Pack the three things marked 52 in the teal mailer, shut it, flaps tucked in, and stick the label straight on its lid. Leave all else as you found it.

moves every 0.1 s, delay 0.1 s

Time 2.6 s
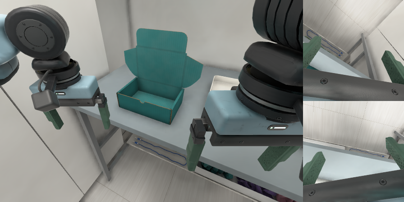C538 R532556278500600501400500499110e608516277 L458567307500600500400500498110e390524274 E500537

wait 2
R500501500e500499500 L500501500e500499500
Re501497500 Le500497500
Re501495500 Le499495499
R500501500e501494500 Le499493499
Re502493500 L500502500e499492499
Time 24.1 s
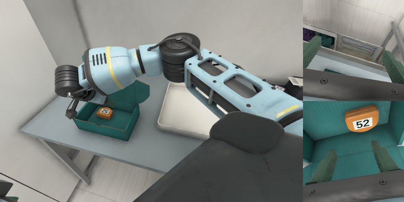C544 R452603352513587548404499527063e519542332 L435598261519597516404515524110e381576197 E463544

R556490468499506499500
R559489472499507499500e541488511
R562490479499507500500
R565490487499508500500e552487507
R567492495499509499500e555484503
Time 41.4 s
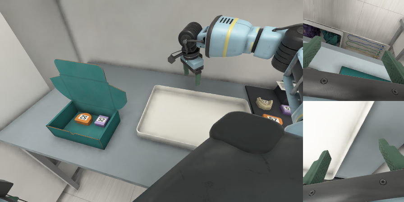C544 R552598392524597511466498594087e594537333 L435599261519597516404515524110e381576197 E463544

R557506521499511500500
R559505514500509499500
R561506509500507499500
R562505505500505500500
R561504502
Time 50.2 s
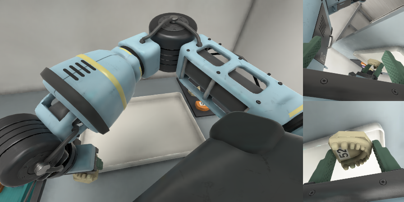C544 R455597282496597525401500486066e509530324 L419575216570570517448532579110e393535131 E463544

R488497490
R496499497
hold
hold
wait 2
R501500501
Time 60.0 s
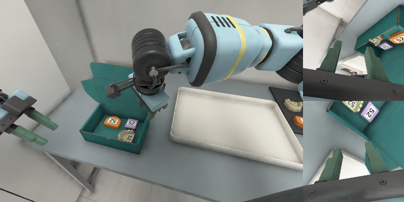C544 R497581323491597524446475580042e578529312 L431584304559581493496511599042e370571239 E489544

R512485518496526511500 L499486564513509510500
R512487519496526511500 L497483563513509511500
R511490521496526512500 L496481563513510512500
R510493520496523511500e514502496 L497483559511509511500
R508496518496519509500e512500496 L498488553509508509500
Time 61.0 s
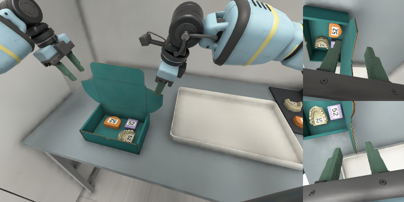C544 R506574341476594523524483596042e593532308 L432573360533594508524484596042e409545281 E489544

hold
hold
hold
hold
R499509500 L504509499
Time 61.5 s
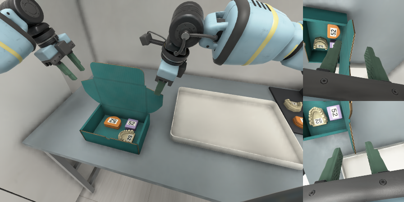C544 R506573342476594523524483596042e593532309 L431573360533594508524483596042e411544282 E489544

R498519501 L509518498
R496524503500501500500 L510524499
R495523505 L509523501
R495521505 L508521501501501500500
R496518504500500500495 L507519501501501500495
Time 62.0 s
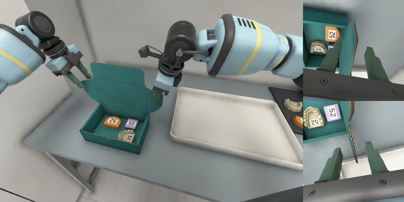C544 R504584343476594523525483595042e592536310 L435584360533594508524483596042e410551281 E489544

R498511501 L503511499500500500500
R499503498 L501504498500500500495
R499500496501500501495 L499500497500500500500
R499500496 L499500496500500500495
R499500497500500500495 L499500497
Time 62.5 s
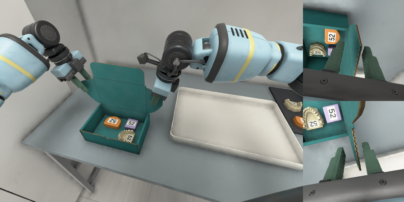C544 R503588343476594524525482595032e591539310 L437588359532594509525482595029e409555281 E489544

L499501498500500500495
R500500499500500500495 Le496497499
R500500498 L500500498499500500495
R500500499500500500495
L500500500500500500495
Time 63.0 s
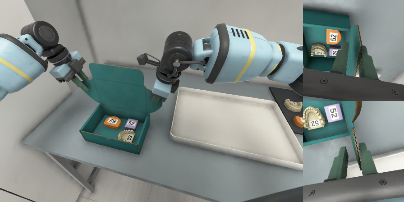C544 R503588342476594524525483595017e591539310 L436588358532594508525483595019e407554280 E489544

R500500500500500500495 L500500500
L500500500500500500496
R500500500500500500497
L500500500500500500497
R499500499499501500497 L500500499500499499500
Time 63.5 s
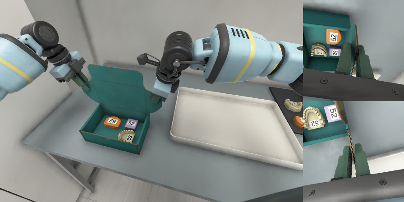C544 R503588342476594524525483595008e591539310 L436588358532594508525483595006e407554280 E489544

R498501495499504501500 L499500496499495499497
R498501493499509502497 L498501493499491499500
R497501492500514502500 L499502492499486498500
R497501494501517502500 L499501493500483497500
R497501495502518503505 L500501494500482497500
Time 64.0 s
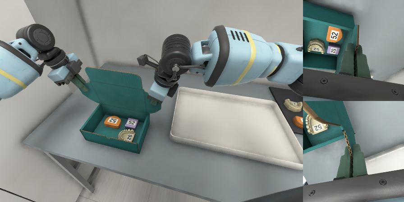C544 R502588339477594527540484590002e591539310 L436588355533594512508484599002e402557277 E489544

R497501495502518503500e494494501 L501501494500482497505
R496501495502518502500e491495502 L501502494500482496500
R495501495502518502500e490498503 L501501494500482496500
R495502496502519503500 L502501495500482496500
R496501496502518503500 L503502495500482496500
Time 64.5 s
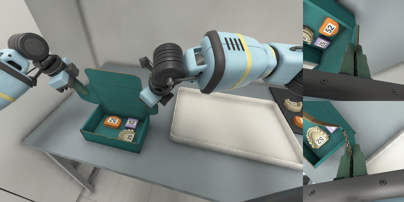C544 R500589336483591537569484570003e587537311 L436589352532591524473485595003e394563271 E489544

R495501497502518503500 L503501495500482496500
R495501497502518503500 L503502495500482496500
R494501497502518503500 L503501495500482496500
R494501497502519503500 L503501495500482496500
R494501498502518503500 L504502495500482496500
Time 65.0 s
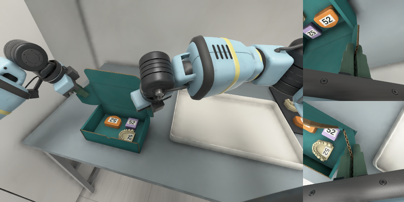C544 R498589334492589544590488542003e580538313 L437589349528589535441488580003e390568266 E489544

R494501498502518503500 L504502495500482496500
R494501498502518503500e482499502 L504502495500483496500
R494501498502518503500e482499502 L504502495500483496500
R494501498503518503500e482502502 L504502495501483495500
R494502499503518503500e481502501 L505502495501483495500
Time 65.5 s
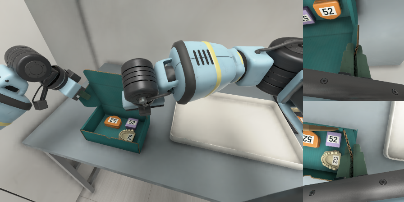C544 R495590333502587549599493508003e571538314 L439590346522587544417493555003e389571263 E489544

R494501499504518503500 L505502496502482495500
R494502498505517503500 L505503495503483494500
R494504497507516502500e478495499 L504504494504484493500
R494504496509515502500e477488498 L503505494506486493500
R494507493512510500500e474486496 L501508492510490493500e490515481
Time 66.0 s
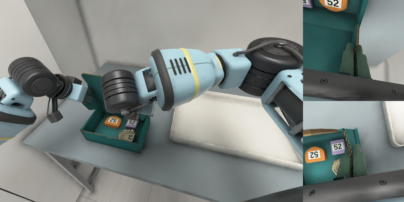C544 R492591332514582555597501475003e561538314 L441591344514582555403500525003e388577260 E489544

R495510490516505497500e471487495 L499511490514494494500
R496510490517502496500e467484492 L497512489516498494500
R497512490518501495500e465488491 L497514489517499495500
R497513491518501494500e461494489 L497514491517500495500
R498513492517500495500e462499488 L498514492516500496500
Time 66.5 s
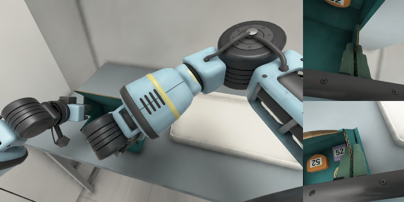C544 R490597327522561576595505469003e545531311 L441597339517560578402506517003e382587245 E489544

R498510494514500496500e470504490 L499512493513500497500
R499506496510500497500e480506493 L499509495509501498500
R500503498505500498500 L500506498504501499500
R500501500
hold
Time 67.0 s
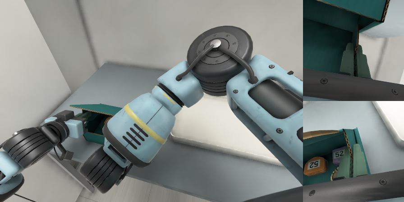C544 R489601324524545586595506470003e532532306 L440601336520544588402507519003e380594232 E489544

hold
L500501500500500500519
hold
hold
L500500500
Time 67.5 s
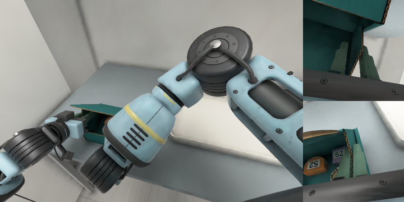C544 R489601324524545586595506470003e532532306 L440601336520544588402507519022e380595231 E489544

L499499498
L497495490
L495491482
L491487477499499499500
L487483478497498497478
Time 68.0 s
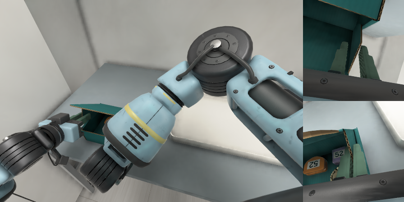C544 R489601324524545586595506470003e532532306 L439598330520544588402507519022e377593228 E489544

L479480489492495493500
L473477501487492489500
L475477506483489486500
L481477507481486484500
L488480507480485484500
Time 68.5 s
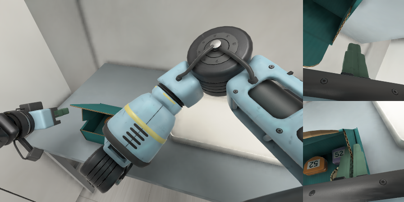C544 R489601324524545586595506470003e532532306 L427587327517559579404528501000e371583228 E489544

L494482506480484485500
L500484504481483487500e512488536
L504486503482481488500e515487536
L507488503482480489500
L511488502482480490500
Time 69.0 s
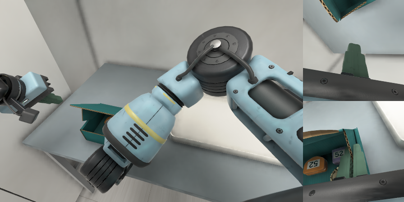C544 R489601324524545586595506470003e532532306 L426578330513579559421545458000e376577246 E489544

L516490501482479491500e519480534
L519491500482478492500e514470529
L523493499483478493500e513465526
L528494498484478495500e515465525
L533497497485479496500e519469524
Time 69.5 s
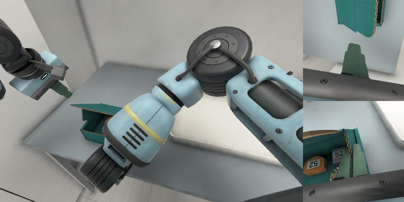C544 R489601324524545586595506470003e532532306 L436573330508594534454534418000e386564263 E489544

L536500495488483497500e520475520
L531505492493489498500e513482512
L521510490497495499500e504489504
L510513489499498499500e495494497
L501514488e489497492
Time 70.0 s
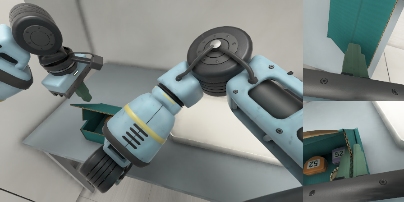C544 R489601324525545586595506470003e531532306 L451575326505598520475521405000e393552272 E489544

L497515488e489502491
L497513489
L499508494499500500500
L500504498
hold
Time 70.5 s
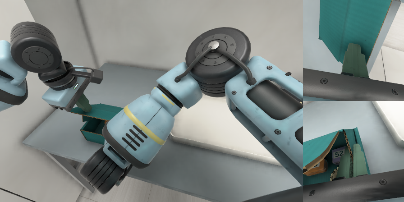C544 R489601324524544587595506470003e531533306 L451580322505598520476521405000e389552269 E489544

hold
R500499500500501500519
hold
hold
hold
R499499498
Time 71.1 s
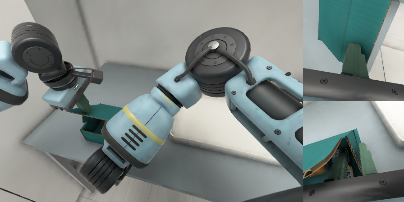C544 R489601324525543587595506469022e531533306 L451581321505598520476521405000e389552269 E489544

R497495491
R495491482 L500501500
R494486476499499501500e490489493
R499482475498499501500e491477490
R516475482495499503500e511460494
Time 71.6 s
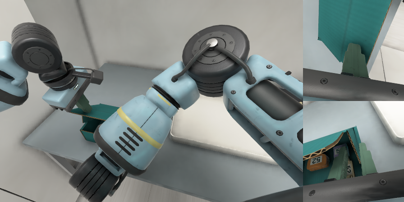C544 R487597317524544586595507470022e528530304 L451581321505598520476520405000e389552268 E489544

R530472492491497506478e536449498 L500502499e501500500
R536476503486496508500e560452503 L499508495499500501500
R533481512482495511500e579467506 L498514491498500501500
R521493521478494513500e587491510 L497523488496500501500
R506505529476493514500e578511509 L496526487496500501500
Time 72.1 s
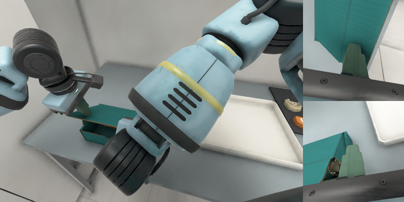C544 R501584315512564576596513474000e552508304 L450584319505598518476519405000e388554268 E489544

R493517537476493514500e558526509 L496529488496500501500
R483523543477493513500e537534510 L496530489496500501500
R475524545479494512500e515534510 L497530492496500501500e498508496
R471525544480495511500e499535511 L497531493496500501500e499514496
R469522542483495510500e485533511 L498524496497500501500e501513497
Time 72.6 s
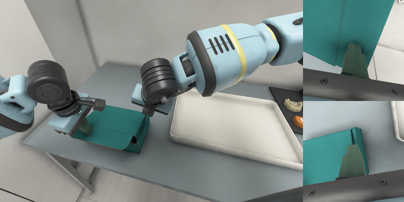C544 R496593335485590541594525478000e578521310 L449600312503599510475511404000e385561264 E489544

R467522540485495509500 L499522496497500501500
R467518536487496507500 L500506499498500500500
R469518532489497506500 L500490501498500500500
R476520521493498504500 L501476504498500501500
R485525507496499502500 L502471505497500501500
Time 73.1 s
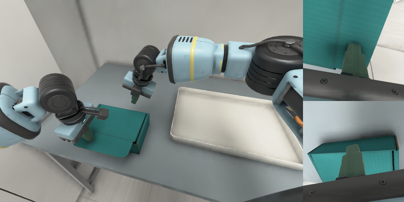C544 R479603356469594513591533477000e565539314 L448605311502600506475506403000e386564264 E489544

R492525497 L503470508e507477511
R496521492 L505470509498500500500e507470511
R497514489 L509471507e509469511
R497508489 L514473505499500501500e512472511
R498504492 L518475503499500501500e515476512
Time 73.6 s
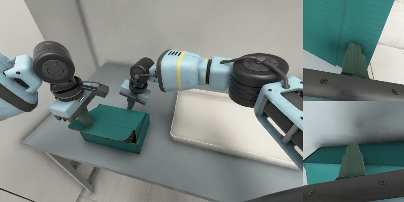C544 R475614356467594510591534477000e560547314 L451589315501600502475502403000e390551270 E489544

L520476502e515474510
L518479502499500500500e514476508
L515481502
L510490500
hold
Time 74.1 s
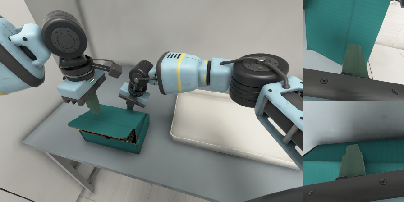C544 R474615354467594510591534477000e560547314 L460577317500600500475500403000e398539275 E489544

L500499500
hold
hold
L500502496497500501500e501496500
L501504489493500502500e502491500
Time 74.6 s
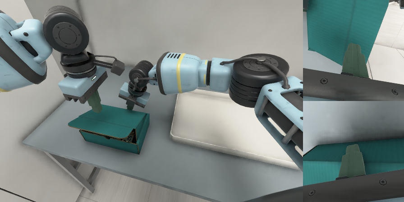C544 R474615354467594510591534477000e560547314 L461576316500600499475499403000e399538275 E489544

L501505482489500503500e505487501
L501506476485500504500e507488502
L501506474483500504500e508490503
L501508474483500504500e508492503
L500513478487499504500e506494502
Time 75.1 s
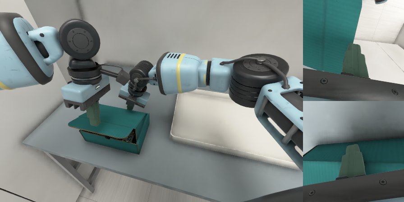C544 R474615354467594510591534477000e560547314 L462579305494596474476473407000e401532276 E489544

L500519483492500502500e502495500
L500524490496500501500e500504501
L499522498e500509502
L500520502501500500500e499508501
L501519503503500499500
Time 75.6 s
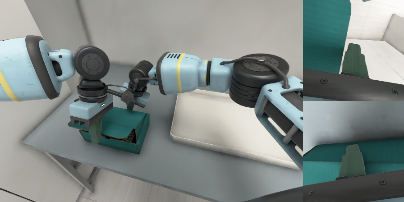C544 R474615354467594510591534477000e560547314 L462590299491593464477463410000e403532277 E489544

L501519502505500498500
L500519501507500498500
L500520503508500498500
L501520507508500498500
L502516511508500498500
